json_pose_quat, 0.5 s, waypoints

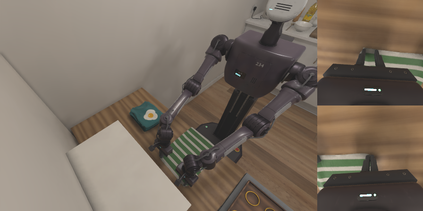R 680 -103 817, 19 3 -98, 0 -100 -4, 2. L 691 85 816, 14 0 -99, -1 -100 0, 26. Base. Camera 931 190 1725, -42 -51 -75, -75 66 -3
{"right": {"position": [0.680, -0.103, 0.817], "rotation": [0.018, -0.995, 0.003, -0.097], "gripper": 0.002}, "left": {"position": [0.691, 0.085, 0.816], "rotation": [0.001, -0.997, 0.005, -0.072], "gripper": 0.026}, "base": [0.000, 0.000, 0.000]}

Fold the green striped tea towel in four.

{"right": {"position": [0.681, -0.103, 0.817], "rotation": [0.017, -0.995, 0.002, -0.102], "gripper": 0.000}, "left": {"position": [0.689, 0.079, 0.813], "rotation": [-0.002, -0.997, 0.005, -0.072], "gripper": 0.008}}
